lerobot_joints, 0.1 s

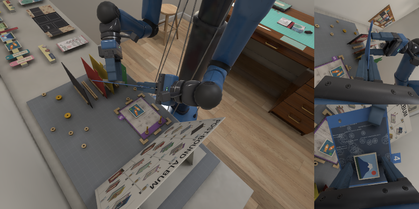R joints -16 0 129 31 -88 69, 467 13 243, 40 65 -65, 49 44 75, 75. L joints 19 -8 127 70 -97 163, 427 114 259, 36 -86 -35, -56 -50 66, 6. Torso joints 717. Base. Camera 651 390 670, -43 -37 -82, -74 67 8
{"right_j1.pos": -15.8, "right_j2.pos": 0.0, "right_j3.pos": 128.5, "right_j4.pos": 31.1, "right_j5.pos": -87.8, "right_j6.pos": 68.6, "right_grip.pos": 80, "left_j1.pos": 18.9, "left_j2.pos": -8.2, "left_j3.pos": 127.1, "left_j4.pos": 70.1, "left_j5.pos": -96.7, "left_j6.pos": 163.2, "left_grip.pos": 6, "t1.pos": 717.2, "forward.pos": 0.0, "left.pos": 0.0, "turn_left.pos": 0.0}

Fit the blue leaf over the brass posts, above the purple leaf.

{"right_j1.pos": -16.1, "right_j2.pos": 0.0, "right_j3.pos": 128.0, "right_j4.pos": 30.9, "right_j5.pos": -87.3, "right_j6.pos": 68.6, "right_grip.pos": 80, "left_j1.pos": 19.0, "left_j2.pos": -8.2, "left_j3.pos": 127.0, "left_j4.pos": 70.2, "left_j5.pos": -96.6, "left_j6.pos": 163.1, "left_grip.pos": 0, "t1.pos": 717.2, "forward.pos": -0.2, "left.pos": -0.1, "turn_left.pos": 0.0}
